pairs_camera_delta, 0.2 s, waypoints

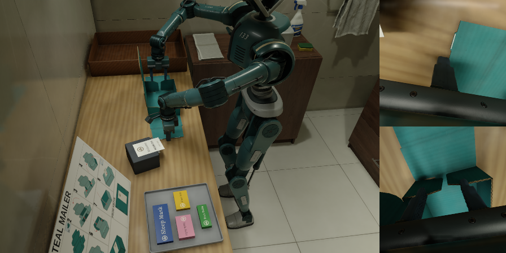R -166 -259 1668, -3 76 65, 99 -7 13, 61. L -98 52 1418, -2 76 65, -17 -64 75, 0. Base. Camera 986, 1 -75 -66

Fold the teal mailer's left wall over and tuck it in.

R: position x=+5 y=+8 z=+11 rotation rx=+0.4 ry=+0.3 rz=-0.4 grip=+1 | L: position x=-1 y=-11 z=-3 rotation rx=+0.5 ry=+0.1 rz=+0.2 grip=+2 | base forward=+0 left=+0 turn_left=+0.0
